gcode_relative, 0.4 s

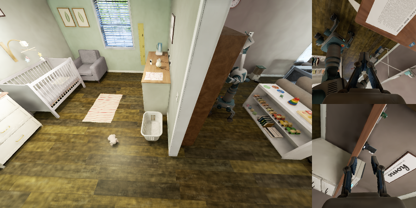R 529 -89 25, 95 29 -16, -2 53 85, 40. L 477 188 207, 2 -43 -90, 77 -57 28, 0. Base. Camera 537 2338 1233, 33 -64 -69, -88 -47 1

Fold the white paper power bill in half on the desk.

T2 G91 G1 X36.6 Y7.3 Z-22.1 A-5.9 B3.3 C13.7 S0.5
